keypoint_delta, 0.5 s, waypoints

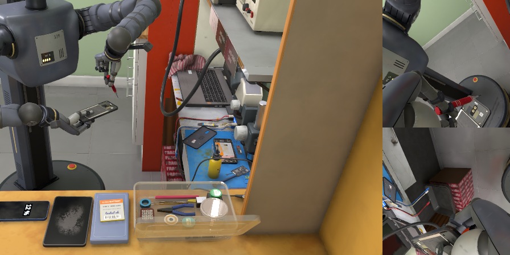R -277 800 1239, 67 -15 73, 23 97 -1, 2, tips 15 36 124, 21 53 125, 4 53 126, -12 49 120, -27 49 109. L -216 674 1273, -10 99 -4, 38 0 -93, 0, tips 14 -35 124, 23 -46 124, 5 -50 125, -10 -43 56, -22 -42 51. Camera 1711, 6 55 83, 99 -10 0

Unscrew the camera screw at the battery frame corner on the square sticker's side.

R500501501502503500500495500t504529487i498478488m500497499r501496498l500500500 L511499524473482444476490444t500500500i502495502m500502499r500499500l500500501
